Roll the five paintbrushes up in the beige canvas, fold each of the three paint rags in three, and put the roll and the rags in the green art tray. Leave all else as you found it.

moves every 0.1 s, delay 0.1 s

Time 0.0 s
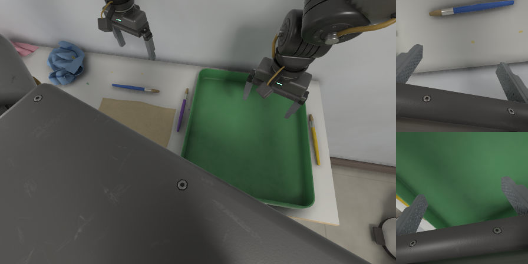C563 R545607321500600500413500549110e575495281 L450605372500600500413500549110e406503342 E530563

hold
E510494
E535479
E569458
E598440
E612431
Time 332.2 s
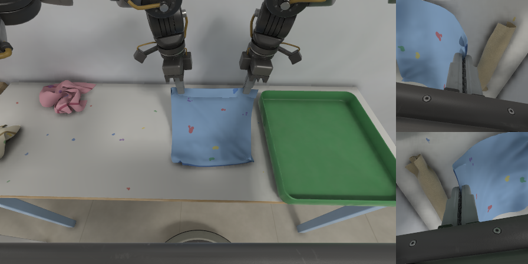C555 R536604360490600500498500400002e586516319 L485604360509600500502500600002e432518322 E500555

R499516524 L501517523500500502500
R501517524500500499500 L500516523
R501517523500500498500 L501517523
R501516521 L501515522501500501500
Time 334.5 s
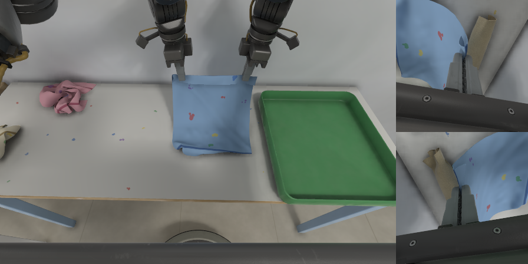C555 R536596368489599501498501400002e582512319 L485596368511599500502499600002e437515321 E500555

R500466490500500503500e508479489 L500466490
R500466490500500503500e509480488 L500466490501500498500
R499465491501500503500 L500465491501500497500
R500465492502500502500 L500465492501500497500
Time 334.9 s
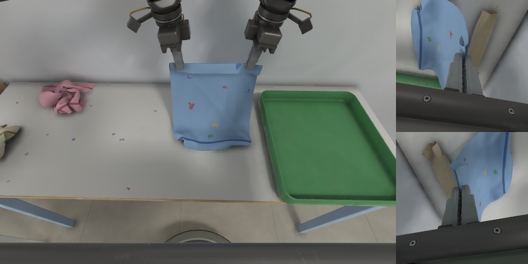C555 R536582364485599502498501400002e585504314 L486583364515599501502499600002e433506317 E500555

R500465492502500502500 L499465492501500497500
R500465492501500502500 L499465492502500498500
R500464492501500503500 L500464492502500498500
R500464492502500503500 L500465492502500498500e493478486
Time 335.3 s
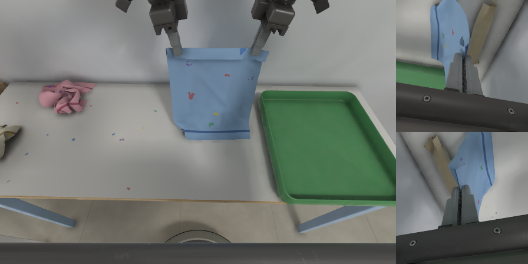C555 R536569361482598504498504400002e588497309 L485569361518598504502496600002e429499313 E500555

R500467492502500503500 L500467492502500497500e494477485
R500479494 L500478494
R500491497
L499499501
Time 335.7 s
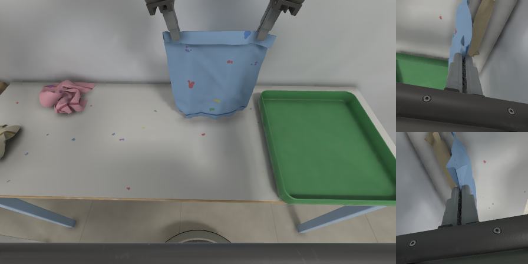C555 R536559359479598506498505400002e590493306 L486560359520598505501494600002e428493309 E500555

hold
hold
hold
hold
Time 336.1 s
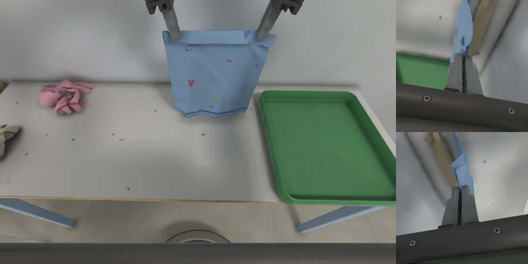C555 R536560359479598505498505400002e590493305 L485560359521598505501494600002e428493309 E500555

hold
R500500501
hold
hold
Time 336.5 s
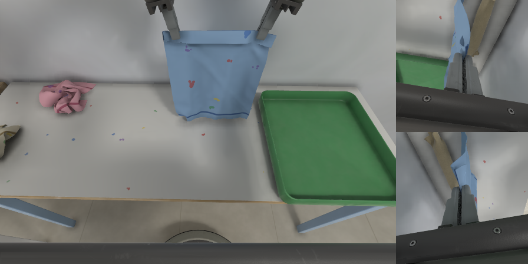C555 R536560359479598505498505400002e590493305 L485560359521598505501494600002e428493309 E500555

hold
hold
hold
hold
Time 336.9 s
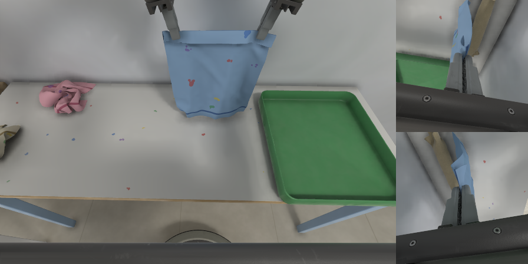C555 R536559359479598505498505400002e590493306 L485560359521598505501494600002e428493309 E500555

hold
hold
hold
hold
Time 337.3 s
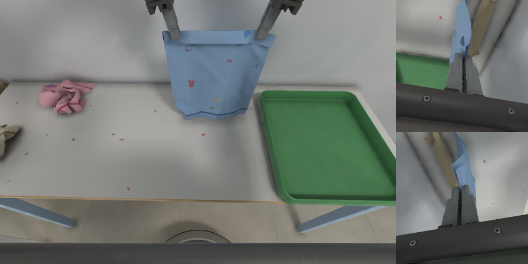C555 R536559359479598505498505400002e590493306 L485560359521598505501494600002e428493309 E500555

hold
hold
hold
hold
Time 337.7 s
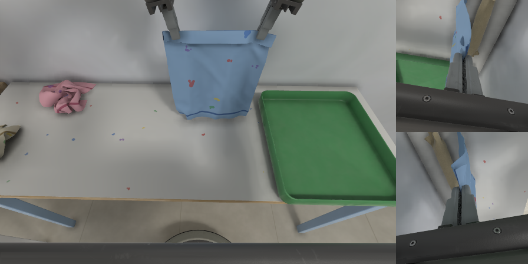C555 R536559359479598505498505400002e590493306 L485560359521598505501494600002e428493309 E500555

hold
hold
hold
hold
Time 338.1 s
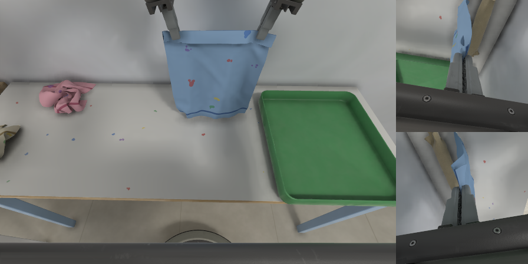C555 R536559359479598505498505400002e590493306 L485560359521598505501494600002e428493309 E500555

hold
hold
hold
hold
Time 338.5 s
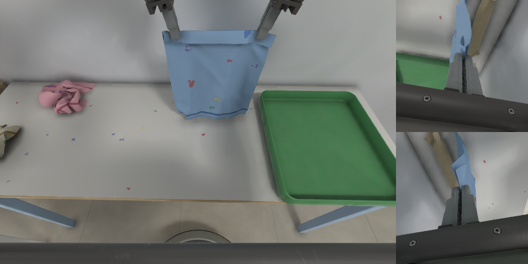C555 R536559359479598505498505400002e590493306 L485560359521598505501494600002e428493309 E500555

hold
R500506500 L500506500
R500513500 L500513500
R500518500 L500518500
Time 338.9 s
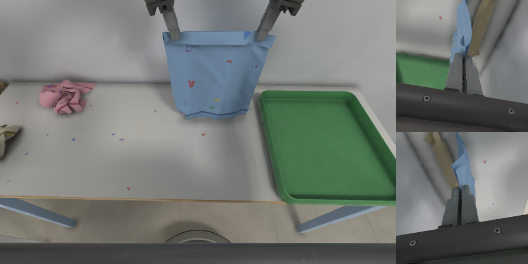C555 R536561359479598505498505400002e590493306 L485561359520598505501494600002e428493309 E500555

R500518500 L500518499
R500519496 L500519496
R500520492 L500520492
R500522490 L499522490
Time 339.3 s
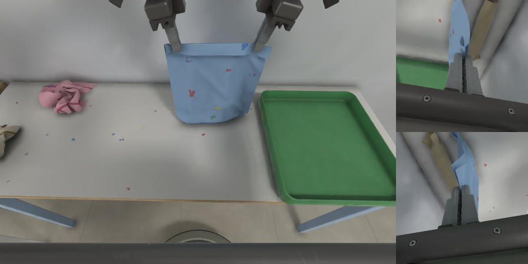C555 R535568358479598505498505400002e592497308 L486569358520598505501494600002e425497311 E500555

R500522490e510509502 L499522490
R500521488 L499521489
R500519486501500499500 L500519487
R500519485 L500519485500500501500
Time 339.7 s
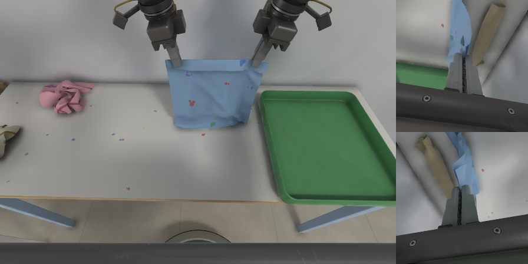C555 R536578353480598506498506400002e597502309 L485578354520598505501494600002e420503314 E500555

R500519485 L500518485501500501500
R500519486 L499519485e494506502
R500519486501500499500 L499519485
R499519485 L499519485500500501500
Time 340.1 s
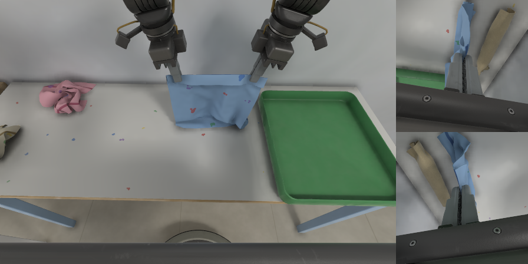C555 R535584348480598507498506400002e600505309 L485585349519598506501493600002e418505315 E500555

R499518485 L499518485
R500517485 L500517485501500501500
R501515485 L500516485
R500514485501500499500 L500514485
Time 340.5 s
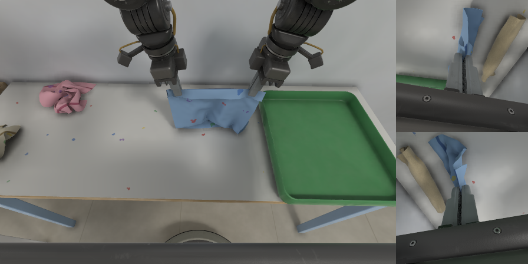C555 R535591343481598507498507400002e602509310 L485592343518598507501493600002e416508316 E500555

R500514484 L499514484
R499514484 L499514485
R500514484e502504501 L499514485501500501500
R500514485 L500514485
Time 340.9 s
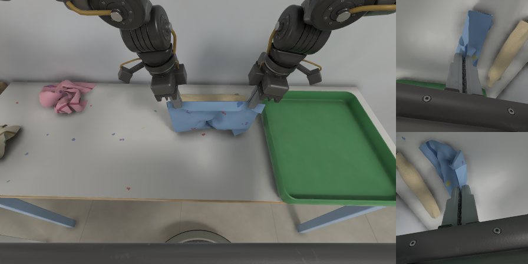C555 R535598336482598508498508400002e604512311 L485598336518598508501492600002e415512318 E500555

R500514484501500499500 L500514484
R500514484 L499514484
R499514484 L499514484
R499513483 L499513483
